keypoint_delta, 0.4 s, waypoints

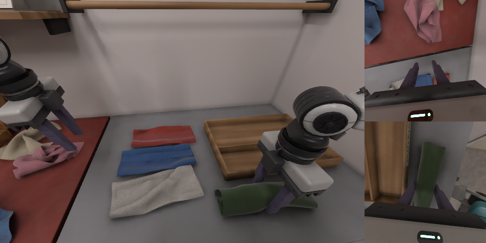R 214 379 187, 0 100 0, 13 0 -99, 58. L -319 295 308, 4 98 18, -13 -17 98, 46. Base. Camera 412, 0 60 80, 100 0 0

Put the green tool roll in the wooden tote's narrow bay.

R506474502499500494499500503 L500500500500500500500500500
